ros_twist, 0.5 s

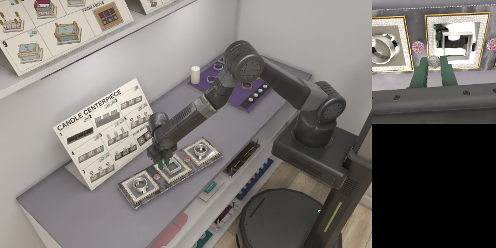R 461 479 82, 0 -1 -100, -19 -98 1, 20. Base. Camera -157 1075 1107, 47 -56 -68, -77 -64 -1

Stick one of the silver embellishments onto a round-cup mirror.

twist: {linear: {x: 0.005, y: 0.234, z: -0.002}, angular: {x: 0.01, y: 0.00, z: -0.07}}
gripper: {position: 0.010}
cmd_vel: {linear: {x: 0.000, y: 0.000}, angular: {z: 0.000}}
